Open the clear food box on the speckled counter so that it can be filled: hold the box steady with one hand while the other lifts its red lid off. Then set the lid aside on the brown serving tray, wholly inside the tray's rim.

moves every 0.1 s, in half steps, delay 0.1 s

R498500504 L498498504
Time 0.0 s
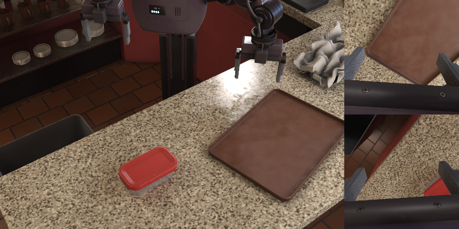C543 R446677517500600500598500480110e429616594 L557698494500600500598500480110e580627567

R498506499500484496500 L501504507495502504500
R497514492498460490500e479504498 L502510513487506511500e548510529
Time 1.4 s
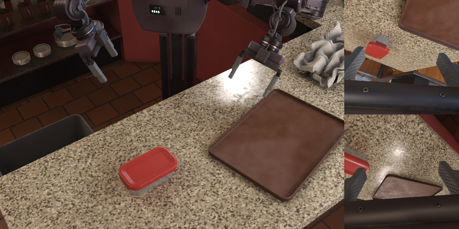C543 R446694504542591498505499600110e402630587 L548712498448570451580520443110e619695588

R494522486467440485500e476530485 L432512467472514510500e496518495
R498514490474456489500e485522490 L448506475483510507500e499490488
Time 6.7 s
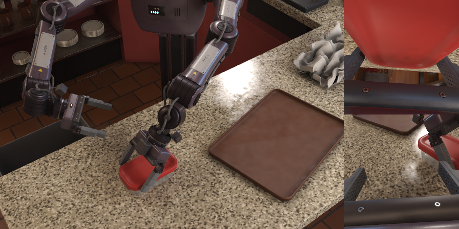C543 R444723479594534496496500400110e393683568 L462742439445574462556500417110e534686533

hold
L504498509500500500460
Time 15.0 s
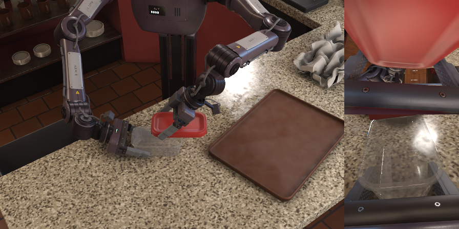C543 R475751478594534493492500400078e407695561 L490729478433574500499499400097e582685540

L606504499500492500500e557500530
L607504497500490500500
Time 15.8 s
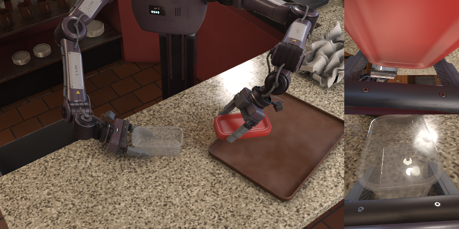C543 R475751478594534493492500400078e407695561 L538733476434574489517500401097e605686558

L594534497500484500500
L580542499500486500500
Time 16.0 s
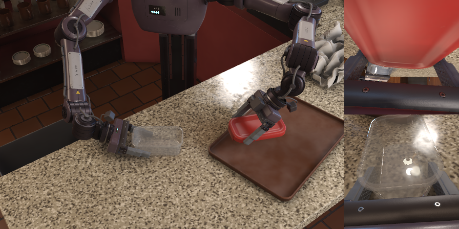C543 R475751478594534493492500400078e407695561 L553738475435574484525500403097e608687562

L556548500498490499500
L536550501
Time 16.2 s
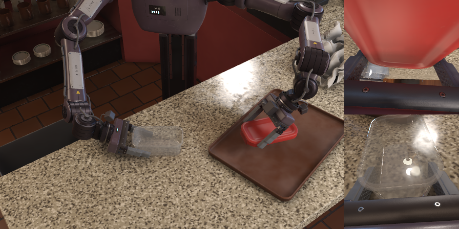C543 R475751478594534493492500400078e407695561 L559742475435574481528500404097e609688564

L517542502501498498500
L504530502
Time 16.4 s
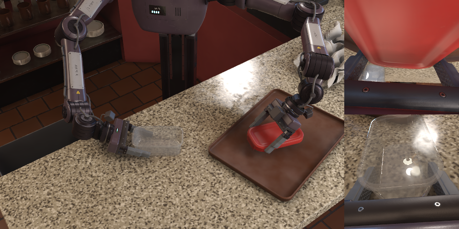C543 R475751478594534493492500400078e407695561 L562748475436574480529500404097e609689564

L496514503e493502492
L498504504e496496491
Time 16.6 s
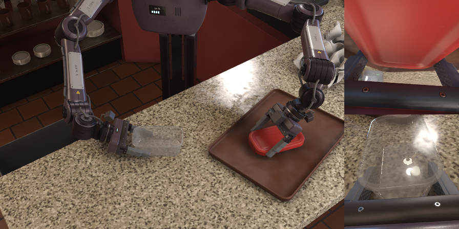C543 R475751478594534493492500400078e407695561 L562751475436575481529500404097e609689564

hold
hold
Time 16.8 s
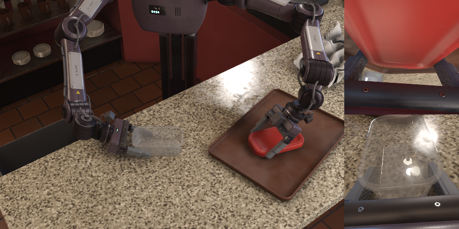C543 R475751478594534493492500400078e408695561 L562751475436575481529500404097e609689564

L498498504500500500513
hold
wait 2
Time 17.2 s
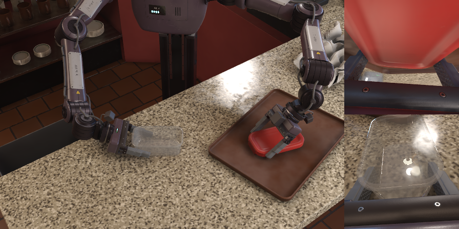C543 R475751478594534493492500400078e408695561 L562751475436575481529500404100e609689564

hold
hold
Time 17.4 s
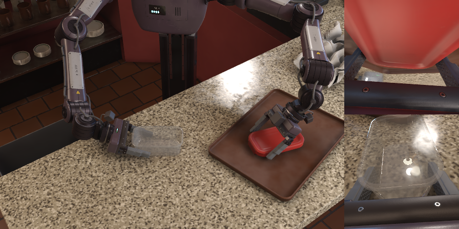C543 R475751478594534493492500400078e407695561 L562751475436575481529500404110e609689564

L498492504
L498466504
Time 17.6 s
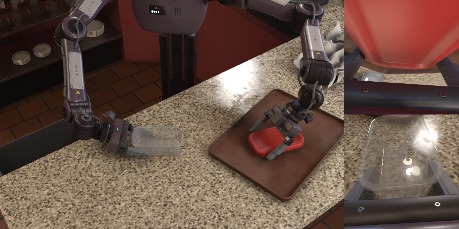C543 R475751478594534493492500400078e407695561 L562751475436575481529500404110e609689564

L492438503
L457430505500504500500
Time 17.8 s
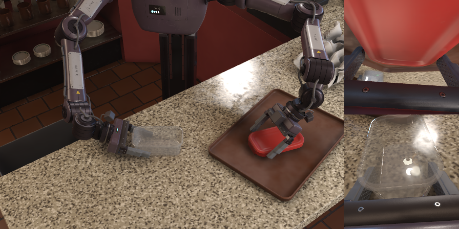C543 R475751478594534493492500400078e407695561 L562746475436574480529500404110e610687565

L419436508500510500500
L396450509500514500500
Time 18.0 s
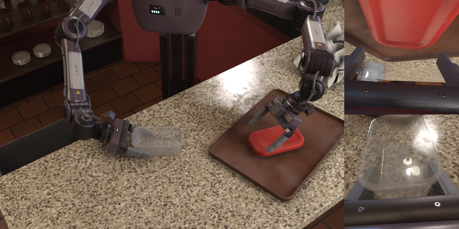C543 R475751478594534493492500400078e408695561 L556739475436574482527500404110e608686562

L387466509500514500500
L385476508500512500500
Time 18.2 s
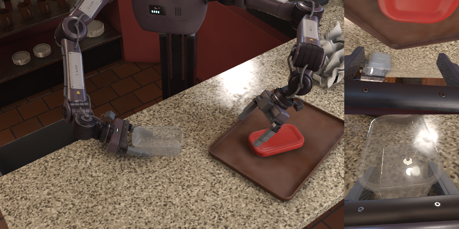C543 R475751478594534493492500400078e408695561 L544734476435574485522500402110e605686558

L387478509500512500500e458496456
L384482510500514500500
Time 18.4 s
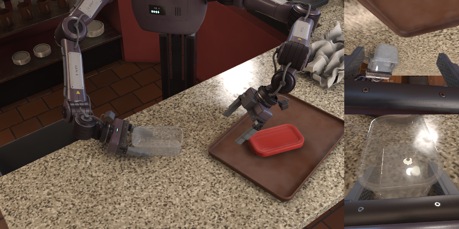C543 R475751478594534493492500400078e408695561 L532732476434575489517500402110e601686554

L384486510500514500500
L383488509499514502500
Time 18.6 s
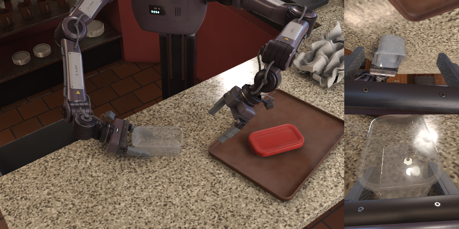C543 R475751478594534493492500400078e408695561 L519730477434575492512500401110e595686549

L384490510499514502500
L384494510500514500500
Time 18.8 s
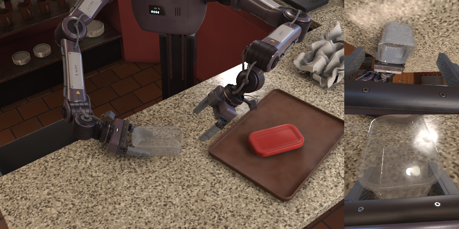C543 R475751478594534493492500400078e407695561 L506729478433574496506500400110e588686544

L385500508500514500500
L387508509498512499500
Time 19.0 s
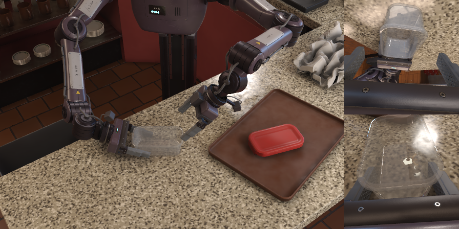C543 R475751478594534493492500400078e407695561 L490729478433574501500501400110e579686539

L396518509498512499500
L427536507500508500500
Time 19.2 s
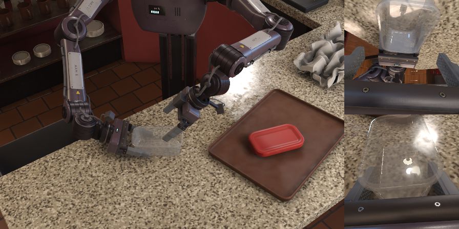C543 R475751478594534493492500400078e407695561 L481730479433575503496500400110e570686535

L461552505500504500500e463512490
L487552504
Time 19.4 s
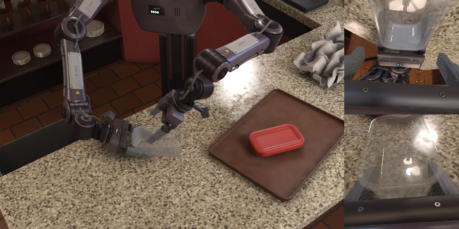C543 R474751478594534493492500400078e407695561 L473737479434575505493501400110e566687534

R503498504500500500532 L499538502499500502460
L503522504499500502460
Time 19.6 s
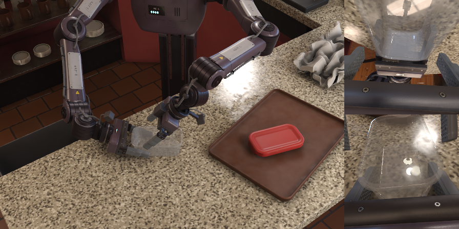C543 R475751478594534493492500400078e407695561 L473741479433574505493500400110e566689534

L503506504500500500460
hold
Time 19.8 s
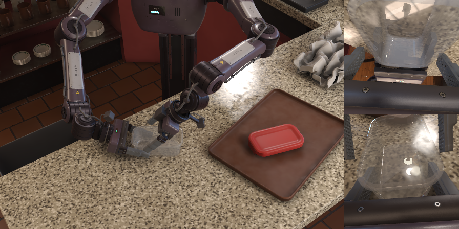C543 R475751478594534493492500400078e407695561 L473742479433574505493500400108e567690535

R500498504 L501498503500500500460
L501498503500500500460
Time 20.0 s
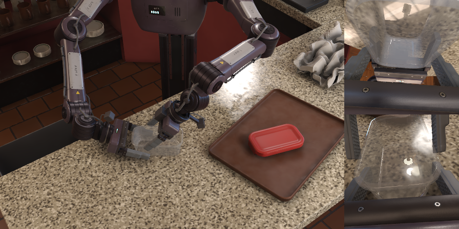C543 R475751478594534493492500400110e408695561 L473742479433574505493500400090e567690535

R500496504 L501498503500500500490
L500498504500500500490
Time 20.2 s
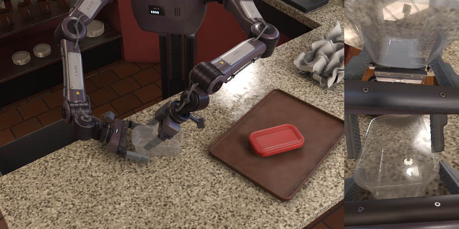C543 R475751478594534493492500400110e407695561 L473742479433574505493500400090e566690535

L500498504500500500490
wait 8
R478492507
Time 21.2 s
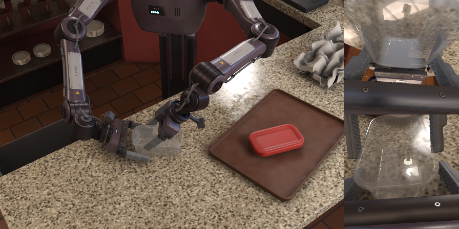C543 R475751478594534493492500400110e407695561 L473742479433574505493500400090e567690535

R454486510
R436474510
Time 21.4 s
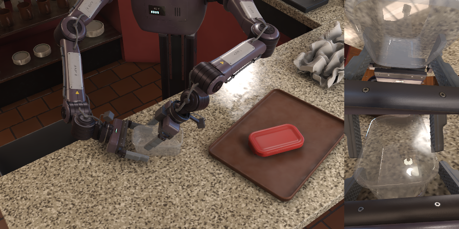C543 R470750479594534493492500400110e405694563 L473742479433574505493500400090e567690535

R429466511 L497496501498498499500
R430456509 L497490489500492500500
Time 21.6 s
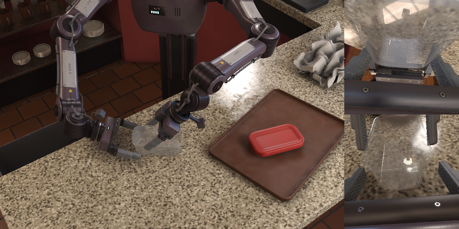C543 R464747479594534493492500400110e401692564 L473742479433574505493500400090e567690535

R439446509 L497486476500486500500
R448436509 L495488461500478500500
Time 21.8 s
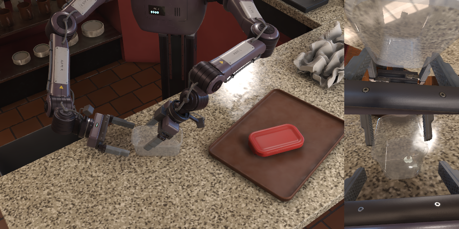C543 R456742480594534492492500400110e397690566 L472741477433574503497501400090e566689534

R460432508 L492492451499472502500
R472434506 L490494445499468502500
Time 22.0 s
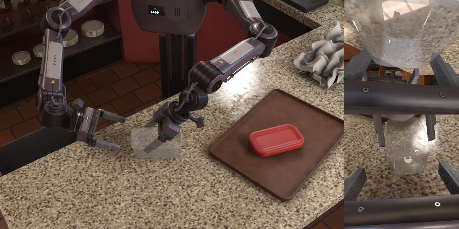C543 R450735480594534492492500400110e394686568 L472740472433574496506501400090e564689534

R484444505 L491496444498466499500
R495468506 L494498443498468499500
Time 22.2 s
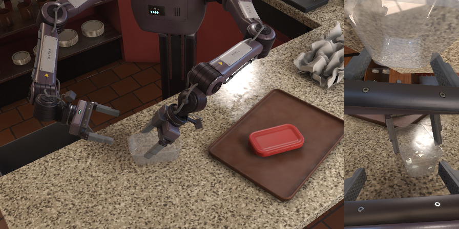C543 R447727480594534493492500400110e392682569 L470740464435574486522500402090e561690533

L496498444500468500500
R503498504 L495500445500468500500
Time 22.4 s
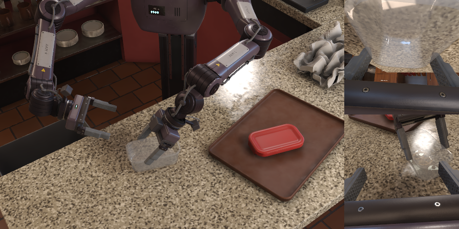C543 R447726481594534493492500400110e392682569 L469740457437574478533500406090e558690533

L494500447498470499500
L496500455498474499500
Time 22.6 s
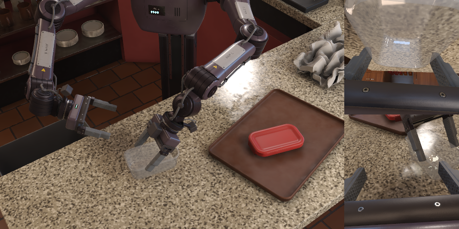C543 R447726480594534493492500400110e392682569 L469740452439575472542500409090e554689532

L498502465500478500500
L499506475500482500500
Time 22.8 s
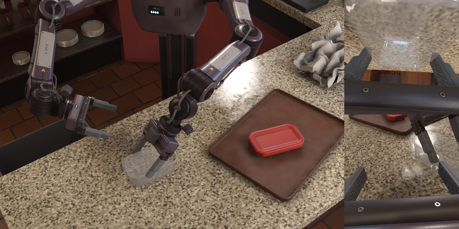C543 R447726480594534493492500400110e392682569 L468741447442575467550500413090e550689532

L499508484499488502500
L503506495
